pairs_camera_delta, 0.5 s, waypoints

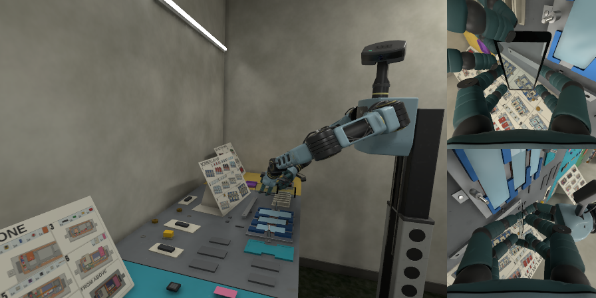R 287 189 1282, -74 58 -35, -18 -67 -72, 11, tips 19 -14 130, 19 14 131, -19 14 131, -19 -14 131. L 216 202 1280, -15 59 80, -25 76 -61, 52, tips 19 34 131, 19 -34 131, -19 -33 131, -19 33 131. Base. Camera 521, 2 -99 -15

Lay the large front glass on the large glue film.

R: position x=+50 y=-26 z=+44 rotation rx=+6.5 ry=+0.5 rz=-2.1 grip=+1 thumb thumb_x=+0 thumb_y=+1 thumb_z=+0 index index_x=+0 index_y=+0 index_z=+0 middle middle_x=+0 middle_y=+0 middle_z=+0 ring ring_x=+0 ring_y=+0 ring_z=+0 | L: position x=-1 y=+3 z=-11 rotation rx=-2.1 ry=-0.1 rz=+0.5 grip=-3 thumb thumb_x=+0 thumb_y=-1 thumb_z=+0 index index_x=+0 index_y=+1 index_z=+0 middle middle_x=+0 middle_y=+0 middle_z=+0 ring ring_x=+0 ring_y=+0 ring_z=+0 | base forward=+0 left=+0 turn_left=+0.0
